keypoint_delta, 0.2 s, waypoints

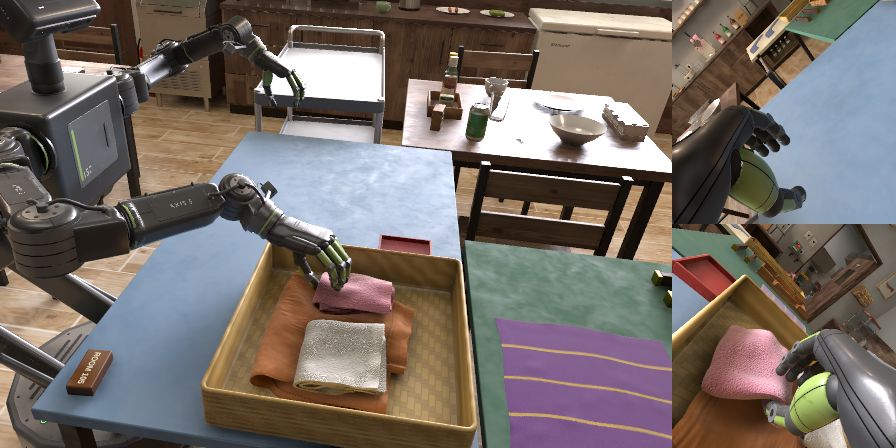R 14 589 769, 35 91 -21, 91 -39 -16, 32, tips 15 23 124, 21 70 125, 4 71 125, -13 71 122, -28 73 109. L -117 488 1430, 19 98 -5, -94 20 26, 51, tips 15 -14 124, 21 -79 125, 4 -80 125, -13 -81 121, -28 -83 109. Base. Camera 667, 3 52 85, 100 -5 0

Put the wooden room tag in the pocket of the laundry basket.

R503497498483505506498504503t500496500i500504500m500503500r500504500l500504500 L500500500496501501504499499t500500500i500501500m500501500r500500500l500501500
